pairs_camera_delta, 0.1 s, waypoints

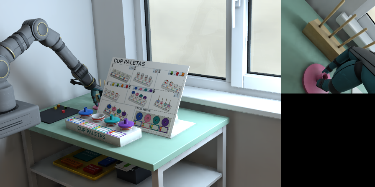R -208 48 2010, 6 95 30, 68 -25 68, 4, tips 13 27 105, 14 50 106, 5 36 59. Base. Camera 640, -6 -96 -29

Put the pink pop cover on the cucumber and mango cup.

position x=+0 y=+1 z=+1 rotation rx=-0.2 ry=-0.7 rz=+0.0 grip=-4 thumb thumb_x=+0 thumb_y=+5 thumb_z=-1 index index_x=+1 index_y=-5 index_z=-1 middle middle_x=+0 middle_y=+0 middle_z=-1 | base forward=+0 left=+1 turn_left=+0.0
